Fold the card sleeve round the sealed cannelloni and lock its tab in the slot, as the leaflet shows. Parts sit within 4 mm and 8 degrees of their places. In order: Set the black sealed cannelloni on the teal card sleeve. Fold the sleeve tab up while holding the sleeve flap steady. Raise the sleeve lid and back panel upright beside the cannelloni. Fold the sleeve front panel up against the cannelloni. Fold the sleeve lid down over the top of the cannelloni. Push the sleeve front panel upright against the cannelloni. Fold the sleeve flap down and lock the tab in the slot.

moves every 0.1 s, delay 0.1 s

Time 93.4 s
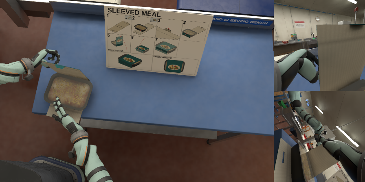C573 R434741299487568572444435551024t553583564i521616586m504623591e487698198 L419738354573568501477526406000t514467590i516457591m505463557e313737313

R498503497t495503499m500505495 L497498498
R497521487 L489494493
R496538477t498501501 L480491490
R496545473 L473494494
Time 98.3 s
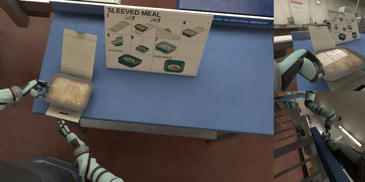C573 R428781289488568573444435551024t547587563i523620581m505627587e490715217 L405755324569570483476500403000t515465589i516458591m506462552e297748310

R512488505
R515489506m496503497
R516491506500501501500
R515493505m495502497
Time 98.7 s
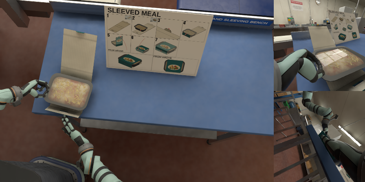C573 R434777291488567573444435551025t547587563i523620581m506629586e490711212 L405755324569570483476500403000t515465589i516458591m506462552e297748310

R511494506
R507494507m496501498
R504496505m496500500
R500498501
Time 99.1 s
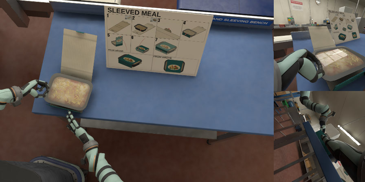C573 R439775294488567573444435551026t547587563i523620581m503631583e490709210 L405755324569570483476500403000t515465589i516458591m506462552e297748310

R498499497m497499501
R498499493m498499501
R497500491m499499501
R497500492m500498502
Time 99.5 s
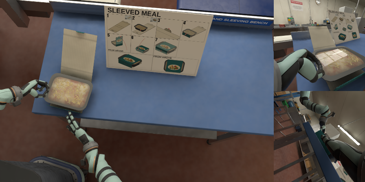C573 R438775292488567573444434551026t547587563i523620581m502630584e490709209 L405755324569570483476500403000t515465589i516458591m506462552e297748310

R498499495
R499499498
Rm500499501
Rm501499501
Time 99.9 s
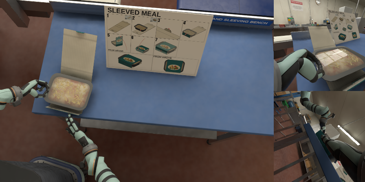C573 R438776290488567573444434551025t547587563i523620581m502628586e490709208 L405755324569570483476500403000t515465589i516458591m506462552e297748310

L499500501
Rm501499501 L496495506
Rm500499501 L493490514502500500500
L495491527505500499500
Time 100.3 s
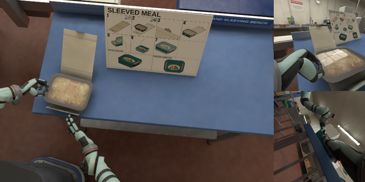C573 R438776290488567573445434551025t547587563i523620581m504628586e490709208 L404754327569571483476501403000t515465590i516458591m506462552e297748310

Rm500499501 L499496538508500498500
L501499546510500497500
L502501550512500497500
L504504550511499497500
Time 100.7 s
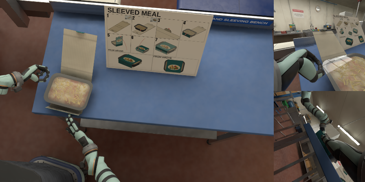C573 R438776290488567573445434551024t547587563i523620581m504627587e490709207 L404753344571570491475513404000t515465590i516458591m506462552e297746311

L505506550509499497500
Rm499500500 L507508549507499498500t502488493i503512491m500500498e521491504
L510511547t501493496i502508495
Rm499501500 L514511541502500499500t500499499i501503498
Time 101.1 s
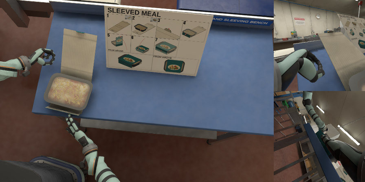C573 R438776290488567573444434551024t547587563i523620581m504627587e490709207 L408757367573569499476524406000t515465590i516458591m506462552e303744312

L518509532t500501499i501501499m500500501
Rm499502499 L523505518m500501503
Rm499502498 L527500504i500501499m500501504
Rm499502497 L526490497m500501504
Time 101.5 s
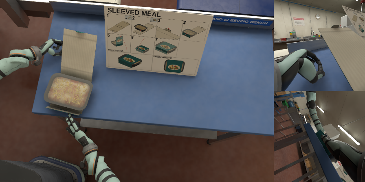C573 R438776290488567573444435551025t547587563i523620581m504628587e490709207 L417761378573568499476525406000t515467589i517457591m506462552e318739312

L521480495501499500500m500500503
Rm499498502 L511469494t500499500m500500502
L502461491m500500502
Rm499503496 L497459485
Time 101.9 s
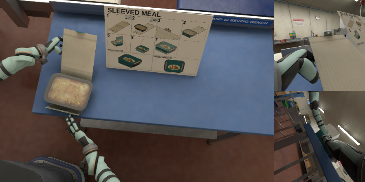C573 R438776290488567573444434551024t547587563i523620581m504626589e490709207 L425751376573568500476526406000t515467589i516457591m506463556e327734311

L494461480
Rm499505493 L492464474e481490507
Rm499505493 L492469468e480492506
Rm499504494 L491475464e481496504
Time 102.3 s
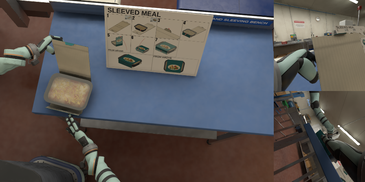C573 R438776290488567573444434551025t547587563i523620581m504628588e490709207 L423736367573568501477526406000t515467589i516457591m506463557e320729314

Rm499504494 L490479461
Rm499503494 L489486458
Rm499503494 L489493457
Rm499502495 L490501458i500502499
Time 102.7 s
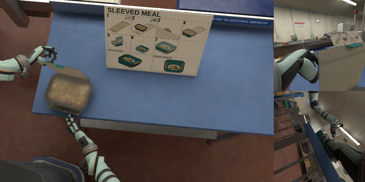C573 R438776290488567573444434551025t547587563i523620581m503629586e490709207 L418728351573568501477526406000t515467589i516457591m506463557e312728315

Rm499502495 L491507458
Rm499499498 L492514460t500498500
Rm500502495 L493520463e494516497
Rm500500496 L496524469e497517496
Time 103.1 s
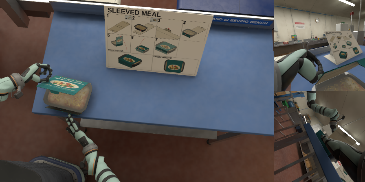C573 R438776290488567573444434551026t547587563i523620581m503630585e490709207 L415733334574568501477526406000t514467590i516457591m506463557e307734315

Rm500502494 L499524475e500518495
L503522480497502501500e503514496
Rm500501498 L507520484493505502500
Rm500501500 L509517487490507503500
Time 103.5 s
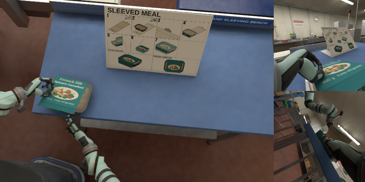C573 R438776290488567573444435551026t547587563i523620581m503630579e490709207 L415743323573569497475523406000t514466590i516457591m506463557e307741313

Rm500500501 L511514490489508504500t501499499
Rm500500502 L512512491488509504500
L511511491488509504500
Rm499499503 L506506494492505503500
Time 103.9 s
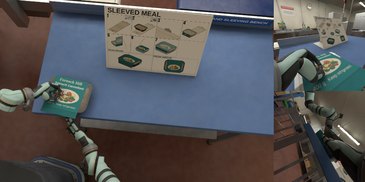C573 R438776290488567573445434551026t547587563i523620581m504631580e490709207 L421750318567571477462505408000t515467590i516457591m506463557e310741313

hold
Rm499499503
hold
Rm499499502
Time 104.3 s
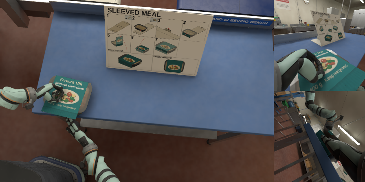C573 R438776290488567573444434551026t547587563i523620581m504631583e490709207 L422751317565571471460500408000t515467589i516457591m506463557e312740313

Rm499499502
Rm499498503
Rm499497503e502507495
Rm499498502e502512491 L499499499
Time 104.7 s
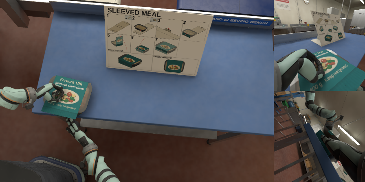C573 R438776290488567573444434551026t547587563i523620581m503630585e490709207 L422751317565571472460500408000t515467589i516457591m506463557e312740313

Rm500499501e502513490
Rm500500501e501513489 Le501502500
Re501513489 Le501501498
Re500514490
